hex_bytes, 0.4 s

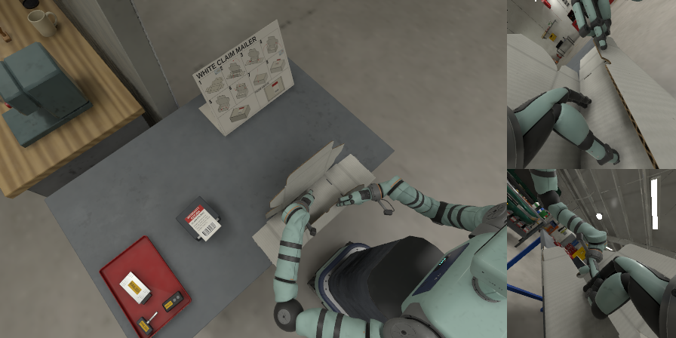R 326 1020 253, -65 76 -10, -75 -65 -14, 0, tips 17 37 68, 14 43 105, 5 37 62. L 205 1074 260, 1 100 3, -54 3 -84, 81, tips 14 11 102, 18 -89 104, 4 -89 104. Base. Camera 1887, 0 93 36, 100 0 0

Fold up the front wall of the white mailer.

90C7977796A0802836FFF8008008008008008008008008008048017FD8008008001687F08067FF8008008007FB806810800800800
